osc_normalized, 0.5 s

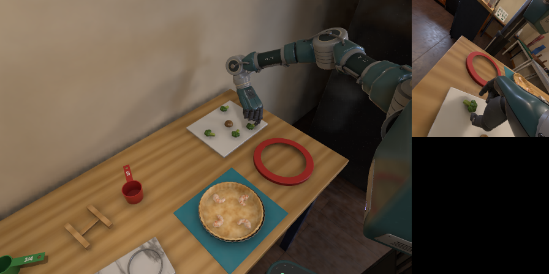R 466 -380 880, 0 0 -100, -85 53 0, 29, tips 15 17 124, 15 77 125, 6 43 74, -10 40 66, -21 39 60. Base. Camera 262 422 1603, 32 -62 -72, -89 -46 0

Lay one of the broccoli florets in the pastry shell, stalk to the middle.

[-0.014, -0.012, -0.103, 0.003, 0.002, -0.014, 0.40, 0.000, 0.000, 0.000, 0.000, 0.000, 0.000, 0.000, 0.000, 0.000, 0.000, 0.000, 0.000, 0.000, 0.000, 0.000, 0.000, 0.000, 0.000]
